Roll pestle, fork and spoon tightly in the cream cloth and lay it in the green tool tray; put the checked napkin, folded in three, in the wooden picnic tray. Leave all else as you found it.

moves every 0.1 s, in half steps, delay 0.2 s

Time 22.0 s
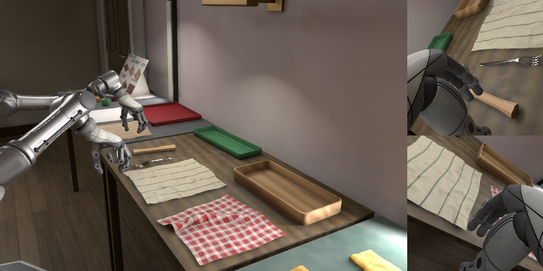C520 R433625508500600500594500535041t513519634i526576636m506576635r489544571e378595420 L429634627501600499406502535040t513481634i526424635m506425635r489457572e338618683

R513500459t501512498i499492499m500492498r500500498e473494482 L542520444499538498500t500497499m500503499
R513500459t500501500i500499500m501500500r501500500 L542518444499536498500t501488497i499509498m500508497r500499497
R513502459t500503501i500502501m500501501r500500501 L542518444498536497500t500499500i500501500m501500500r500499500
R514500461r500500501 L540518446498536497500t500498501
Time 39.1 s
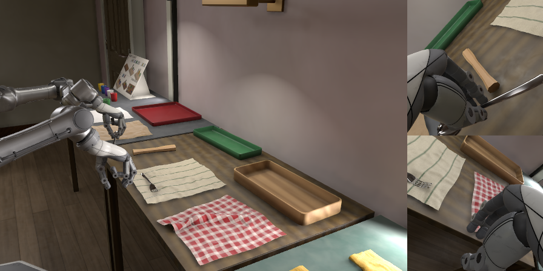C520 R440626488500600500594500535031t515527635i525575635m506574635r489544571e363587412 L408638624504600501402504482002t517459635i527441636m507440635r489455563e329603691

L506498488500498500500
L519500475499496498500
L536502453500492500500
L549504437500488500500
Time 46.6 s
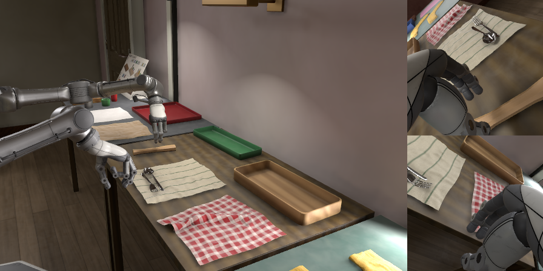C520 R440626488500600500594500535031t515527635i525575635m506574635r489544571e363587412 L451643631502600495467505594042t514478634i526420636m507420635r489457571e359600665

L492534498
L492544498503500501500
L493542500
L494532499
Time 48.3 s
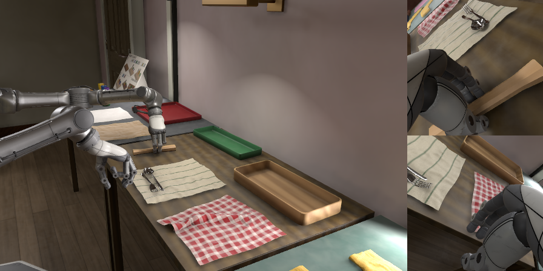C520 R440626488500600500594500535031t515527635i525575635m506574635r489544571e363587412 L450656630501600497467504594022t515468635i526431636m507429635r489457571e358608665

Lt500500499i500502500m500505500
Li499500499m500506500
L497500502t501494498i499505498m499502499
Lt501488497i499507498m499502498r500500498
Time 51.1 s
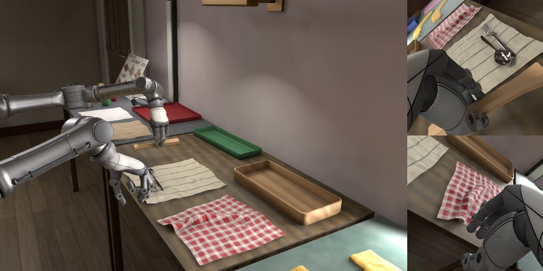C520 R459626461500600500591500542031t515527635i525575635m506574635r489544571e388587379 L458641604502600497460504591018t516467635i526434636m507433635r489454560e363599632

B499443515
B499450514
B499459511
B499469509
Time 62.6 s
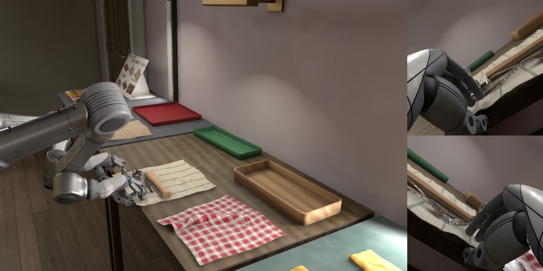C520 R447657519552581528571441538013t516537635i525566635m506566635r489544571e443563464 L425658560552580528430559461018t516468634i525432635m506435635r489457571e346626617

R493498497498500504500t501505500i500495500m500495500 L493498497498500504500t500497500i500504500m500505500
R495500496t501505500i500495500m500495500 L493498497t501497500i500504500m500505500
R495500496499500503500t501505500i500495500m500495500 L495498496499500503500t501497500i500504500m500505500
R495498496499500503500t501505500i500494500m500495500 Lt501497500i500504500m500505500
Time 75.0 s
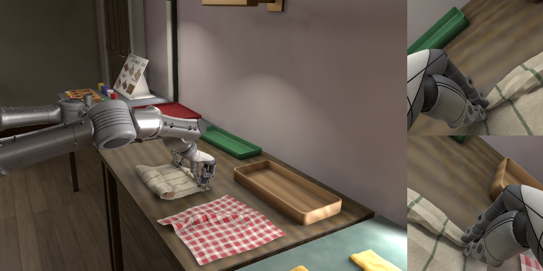C520 R503656549500600501588499548000t517540635i527552635m508551635r489543565e447573463 L480656590500600500412500452000t517460636i526447635m509448636r489457565e371606602

R498504497t503525490r500501497 L498502501t503472489r500499497
R495496496t503525490r500501498 L496496501t503472489r500499497
R494484495t503525490 L493482500t503472489
R490468492t503525490r500502499 L489468498t503472489r500499498
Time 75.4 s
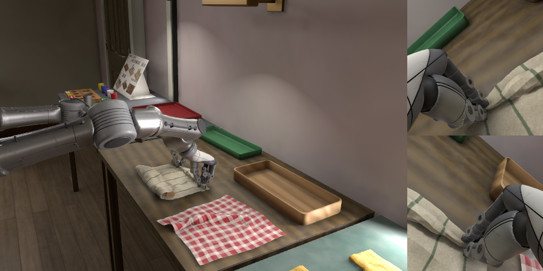C520 R503656549500600500588500548000t517540635i527552635m508551635r489545561e447573463 L480656590500600500412500452000t517460636i526447635m509448636r489455562e370606603

R487464492t503526490 L488464496t503472489r500498499
R490472492t503526490 L489472498t503472489
R492484496t503526490 L494484499t503472489
Rt503525490 L497494499t503472489
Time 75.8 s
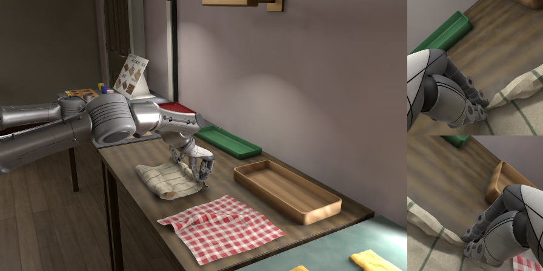C520 R501650548501600501588499548000t517540635i527552635m508551635r489547560e446568460 L478650590500600500412500452000t517460636i526447635m509448636r489453560e369603604

R499498498t503525490 Lt503472489
Rt503526490 Lt503472489
Rt503526490 Lt503472489
Rt503526490 Lt503472489
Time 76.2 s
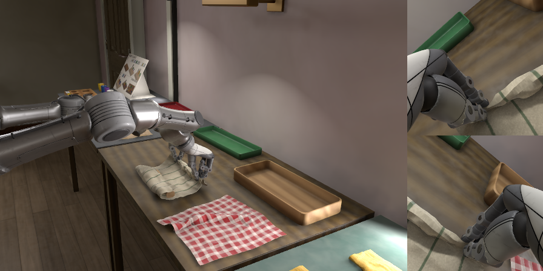C520 R501650548500600500588499548000t517540635i527552635m508551635r489547560e446567460 L478649590500600500412500452000t517460636i526447635m509448636r489453560e369603605

R494496495t503525490 L493496497t503472489
R483494490t503525490 L485494493t503472489
R469486483t503526490 L473488485t503472489
R455480473t503526490 L458482478t503472489
R444476468t503526490 L447478473t503472489e474490523
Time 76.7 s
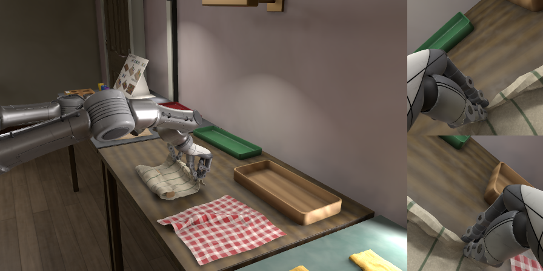C520 R498649546500600501588499548000t517540635i527552635m508551635r489547560e445564458 L475648588500600500412500452000t517460636i526447635m509448636r489453560e367602606

R437476466t503525490 L442478469t503472489e474488523
R436482464t503525490 L441482468t503472489e478490520
R436488464t503526490e485462481 L437488466t503472489
R436492464t503526490 L437492466t503472489
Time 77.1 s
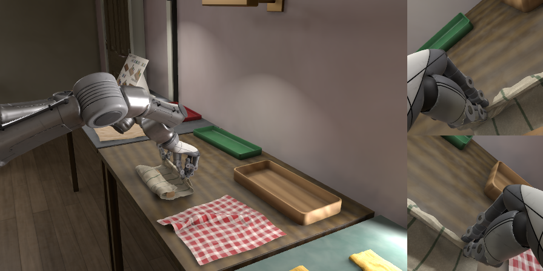C520 R485644540501600501588499548000t517540635i527552635m508551635r489547560e442553451 L464644582501600500412501452000t517460636i526447635m509448636r489453560e361600612

R436494467t503526490 L438496467t503472489
R440502466t503525490 L441502468t503472489
R444504468t503525490 L445504470t503472489
R447506469t503526490 L448506470t503472489
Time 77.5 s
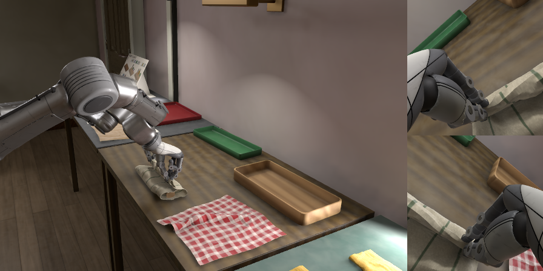C520 R472643533501600501588499548000t517540635i527552635m508551635r489547560e439545447 L451643575501600500412501452000t517460636i526447635m509448636r489453560e355600616

R448508470t503526490 L449508472t503472489
R453512474t503526490 L456512475t503472489
R461516478t503525490e496496508 L462518480t503472489
R469520483t503525490 L469522483t503472489
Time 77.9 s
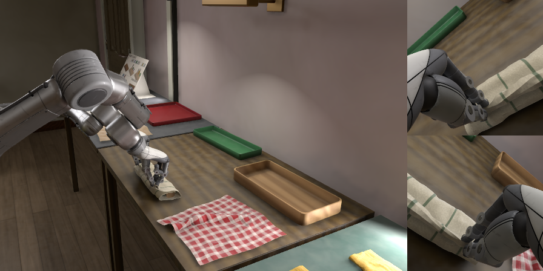C520 R460646526501600501588499548000t517540635i527552635m508551635r489547560e437542445 L440646569501600500412501452000t517460636i526447635m509448636r489453560e352602618

R473522485t503526490 L473522485t503472489
R479520488t503526490 L479520488t503472489
R486514490t503526490 L487514492t503472489
R491508494t503525490 L492506496t503472489
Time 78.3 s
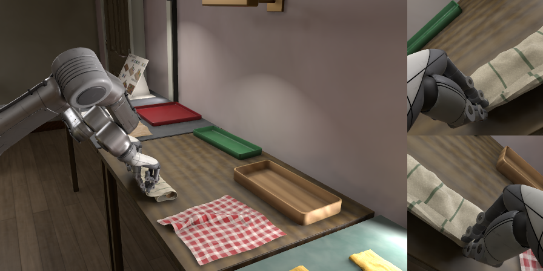C520 R456650524501600501588499548000t517540635i527552635m508551635r489547560e437542446 L435650567500600500412500452000t517460636i526447635m509448636r489453560e350605619

Rt503525490 Lt503472489
Rt503526490 Lt503472489
Rt503526490 Lt503472489
Rt503526490 Lt503472489
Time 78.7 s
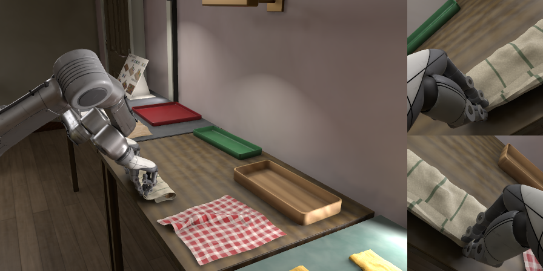C520 R455651523500600500588499548000t517540635i527552635m508551635r489547560e437542446 L434651566500600500412500452000t517460636i526447635m509448636r489453560e350606619

Rt502522492i497493497m498493495r500500501 Lt503476491i497509497m497509495r500501501
Rt501511496i499503500m499502498r500498505 Lt501488495i499500499m498500497r500502505
Rt500499499i499511501m499511500r500500507 Lt500501498i500491501m500490499r500503508
Rt499496499i501513500m500513500r500498509 Lt499505499i501487501m500487500r500500507
Rt499493500i500514500m499513501r500498507 Lt499506499i500485501m500486501r500501506
R499498498i500508499m499507500r500498504 Lt499505500i500490499m499493501r500501504
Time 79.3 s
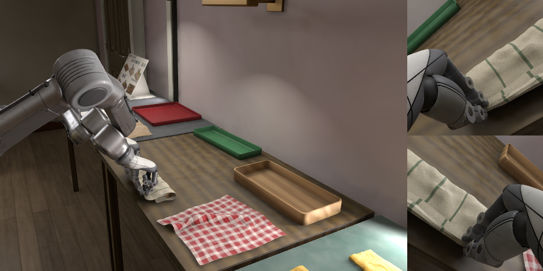C520 R455651523500600500588500548003t517540634i526559636m507560635r489546567e437542446 L434651566500600500412500452003t517460634i526442637m507440635r489456567e350606619

Rt500498500i499502500m499502500 Li499496499m500498500
Lm500501500
R495498496 L495498496i500501500
R490500492 L490500492t500499500i500501500
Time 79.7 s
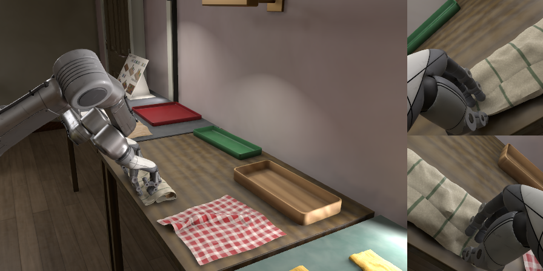C520 R455651523500600500588500548015t516535634i526567635m507567635r489544571e437542446 L434651566500600500412500452016t516465634i526433636m507433635r489457571e350606619

R482502488 L479502488e497498502
R471506483 L471506483
R468504481 L468504481
R468500481t500499500i500501500m500501500 L468498481
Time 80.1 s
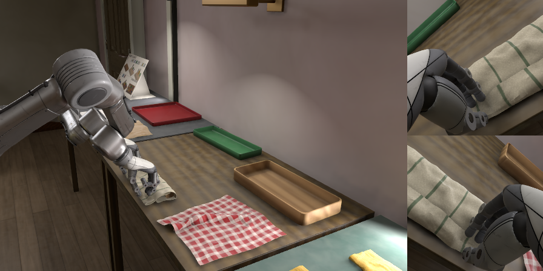C520 R451652521500600501588499548014t516535634i525566635m507566635r489544571e437542445 L430652564500600500412500452014t516464634i526434636m507434635r489457571e349606620

R471488476t499496500i500505500m500504500 L472488473t499504500i500496500m500497500
R476476468t499492500i500508500m500508500 L479476463497500499500t499507500i500493500m500493500
R483472451501500502500t498490500i500510500m500510500e489478452 L485470443t498510500i500490500m500490500
R487478431505500504500t498489500i500511500m500511500e490484426 L489476418496500498500t498511500i500489500m500489500
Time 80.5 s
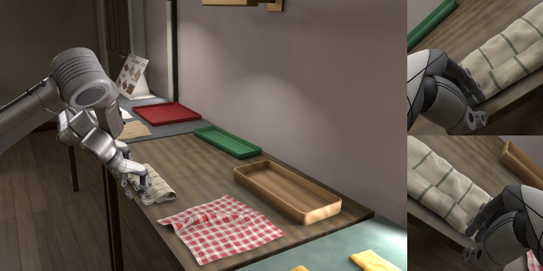C520 R446650516501600501588499548022t515532634i525570635m507570635r489544571e436539442 L425650558501600499412500452020t516467634i525431636m507431635r489457571e350606619

R491482416505500504500t498489500i500511500m500511500 L493482402495500496500t498511500i500489500m500489500
R492486411505500504500t498488500i500511500m500511500 L496486396493500497500t498511500i500489500m500489500e572502443
R490488412505500504500t498488500i500511500m500511500e495526372 L495488394493500497500t498512500i500489500m500489500e573476440
R490488412506500505500t498488500i500511500m500511500e489542364 L494488392493500497500t498512500i500489500m500488500e571458437
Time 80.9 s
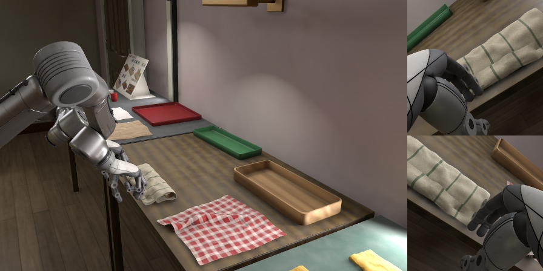C520 R443646500498600505588499548049t513518634i525584635m507584635r489544571e433537422 L423646539503600495412500452047t513480634i526418636m507418635r489457571e363606610

R491490414i500509500m500509500e481544360 L494486397493500497500t498510500i500490500m500490500e567446435
R491488416505500504500i500505500e467550367 L493488402493500497500t499506499e558452433
R491492434e467550389 L494490421e545454442
R493494454502500503500e472538424 L495492447496500498500e529464458
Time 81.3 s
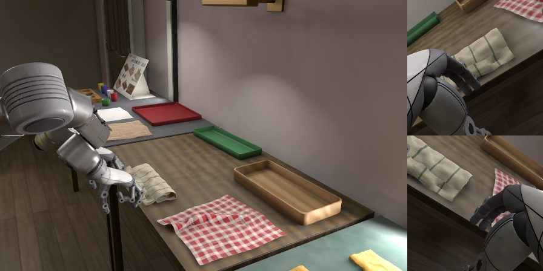C520 R442644483496600508588499548071t511507634i525595635m507595635r489544571e428546391 L422644519505600492412500452070t512492635i526406636m507406635r489457571e377596595

R496496476e483520461 L496494473
L497498492
hold
hold
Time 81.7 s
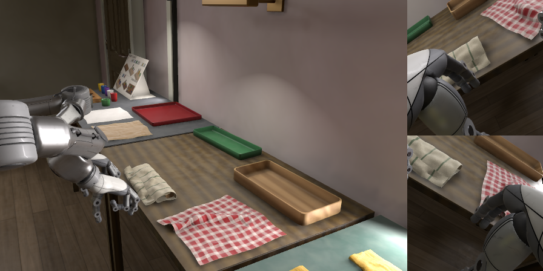C520 R441643475494599510588500548073t511507634i526595635m507596635r489544571e424552380 L422643509506599490413500451073t511494634i526404636m507404635r489457571e381591589

L497498499
B503502500
B511507500
R498498504 B522514500
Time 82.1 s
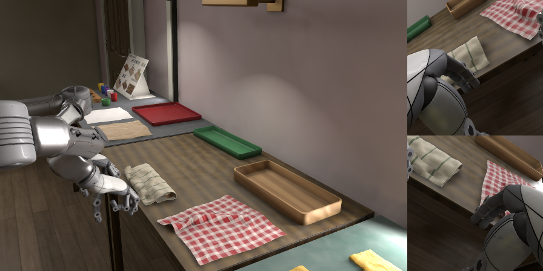C520 R441643475494599510588500548073t511507634i526595635m507596635r489544571e424552381 L422643509506599490412500452073t511494634i526404636m507404635r489457571e382591590

B533521499
B542526499
B548530499
B552533499
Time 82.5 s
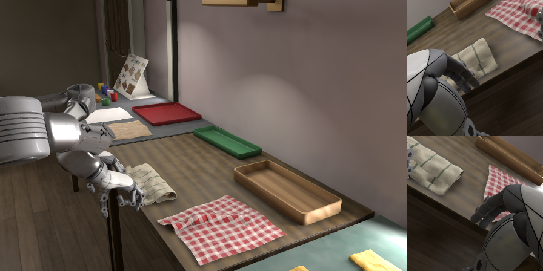C520 R448643488494599510588500548073t511506634i526595635m507596635r489544571e431551395 L430643522506599489412500452073t511494634i526404636m507404635r489457571e389591603

B554534499
B553534499
B549532500
B544528500
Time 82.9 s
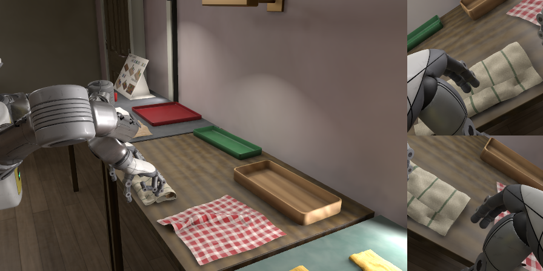C520 R461643512494599510588500548073t511506634i526595635m507596635r489544571e444551417 L443643546506599489412500452073t511494634i526404636m507404635r489457571e402591626

B537523500
B527517499
B516510499
hold
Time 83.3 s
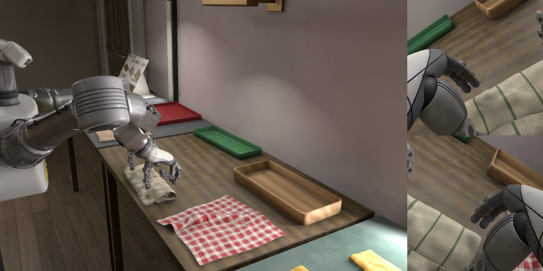C520 R470643527494599510588500548073t511507634i526595635m507596635r489544571e453552433 L451643561506599489412500452073t511494634i526404636m507404635r489457571e412591643

hold
hold
hold
hold
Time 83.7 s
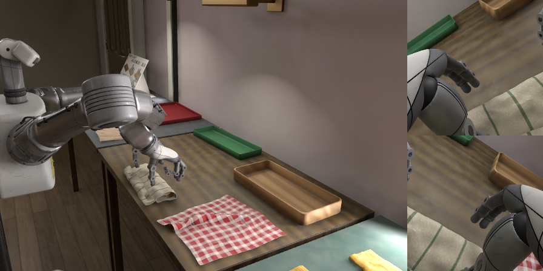C520 R471643529494599511588500548073t511506634i526595635m507596635r489544571e453552435 L452643563506599490412500452073t511494634i526404636m507404635r489457571e413591644

hold
hold
hold
R497508499t500502500i500498500m500498500 L497510499t501496500i500501500m500502500
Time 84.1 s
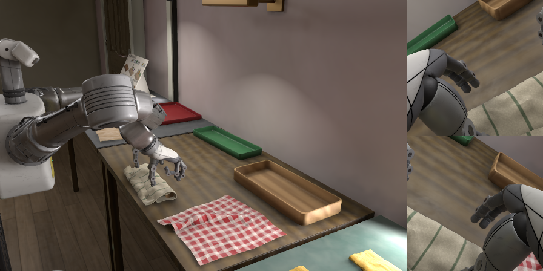C520 R471643529494599510588500548073t511506634i526595635m507596635r489544571e454552435 L453643563506599489412500452073t511494634i526404636m507404635r489457571e413591644

R496522501i500499500m500499500 L498522501i500504500m500504500
R496536501t500506500i500497500m500497500r500500499 L498534501
R496540501t500502500r500500501 L496540501t500494501i500501500m500502500r500500499
R496536501t500502500r500499500 L494538499t500500501i500501500m500501500r500499500
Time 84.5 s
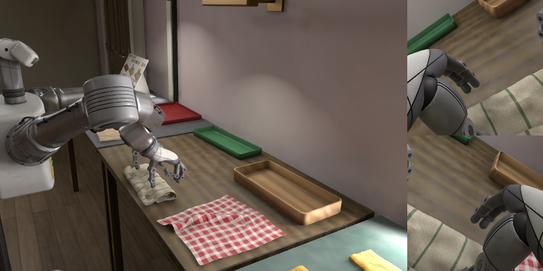C520 R471648529494599510588500548069t512509634i525594635m507595635r489544571e456553437 L453648563506599489412500452067t512490634i526407636m507407635r489457571e413594644

R494528499t500506500i500496500m500496500r500500498 L496530498r500500501
R496520498t500501500i500499500m500499500r500500499 L496520498t500502500r500500501
R497514499t500499500r500500501 L496512501
hold
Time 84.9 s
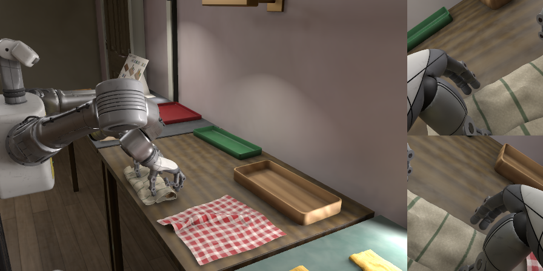C520 R471654529494599510588500548062t512513634i525591635m507591635r489543570e459555440 L452654563506599489412500452065t512489635i525408636m507408635r489456572e413600644

Rr500500501 L498500501
hold
Rt500503500i500496500m500497500 Lt500498500i500503500m500504500
Rt501506500i500493500m500493500 Lt501494500i500506500m500507500
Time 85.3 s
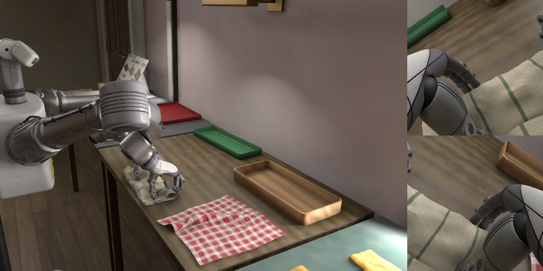C520 R471655529494599510588500548065t512511634i525591635m507592635r489543572e460556440 L452655563506599489412500452065t512490634i525408636m507408635r489457572e413600644

Rt502510500i500490500m500490500 Lt501491500i500509500m500510500
Rt502511500i500489500m500489500 Lt502490500i500511500m500511500
Rt502510500i500489500m500489500 Lt502490500i500511500m500512500
Rt502510500i500489500m500488500 Lt502490500i500512500m500512500
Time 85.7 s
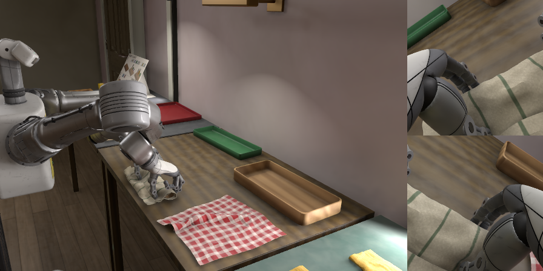C520 R471655529494599510588500548047t513519634i526581635m507583635r489543572e460556440 L452655563506599489412500452050t513484634i526417636m507417636r489457572e413600644

Rt502510500i500489500m500488500 Lt502489500i500512500m500512500
Rt502510500i500495500m500495500 Lt500501499i500507499m500506499
Rt501504500i500496500m500495500 Lt500498499i500504499m500504499
Rt501505500 Lt501491498i499506498m499505498r500500499
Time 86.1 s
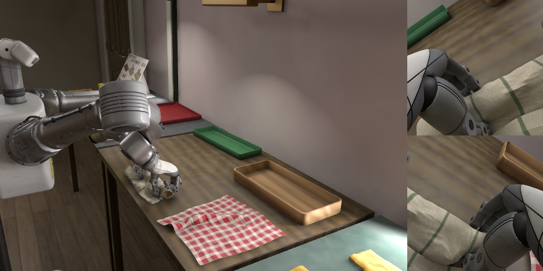C520 R471655529494599510588500548025t515529635i526570636m507571636r489543572e460556440 L452655563506599489412500452038t513481635i526427636m507427637r489457572e413600644

Rt500505499i500495499m500496499r500500499 Lt502485498i499507498m499506498r500500497
Rt501510497i499493498m500494497r500500497 Lt502484498i499508498m500507498
Rt501513496i499492498m500492497 Lt501485498m500506498r500500497
Rt501512497r500500497 Lt501489498r500500497
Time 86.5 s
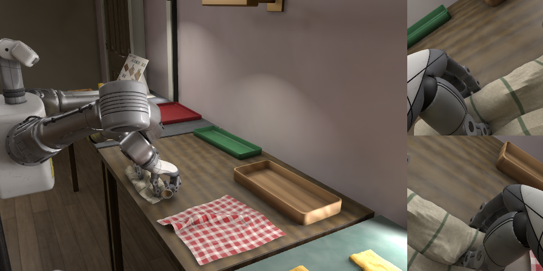C520 R471655529494599510588500548023t515530635i526568636m507570636r489543570e460556440 L452655563506599489412500452030t514477634i526430635m507431635r489457569e413600644

R497494499t501512497r500500497 L497494499t501489498r500500497
R497488499t501512497r500500497 L497488499t501490498r500500497
R497480499t501512497r500500497 L498478501t501490498r500499497
R497470502t501511498r500501497e487486492 L497470502t501490499r500499497e498476504
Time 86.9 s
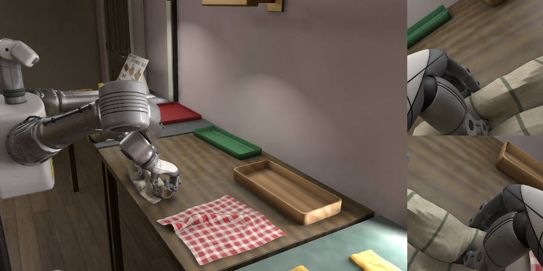C520 R471654529494599510588500547021t515531634i526567636m507569636r489543566e459555440 L452654563506599489412500452028t514475634i526430635m507431635r489457565e413600644

R497464502t501511498r500501497e484484491 L497466502t501490499r500499497e498472504
R498464501t501511498r500501497e484488487 L497464499t501490499r500499497
R498468501t501512497r500501497e486492487 L497468499t501489498i499506499m500505499
R497476499t501512497e489494491 L497474499t501489498i499507499r500499498
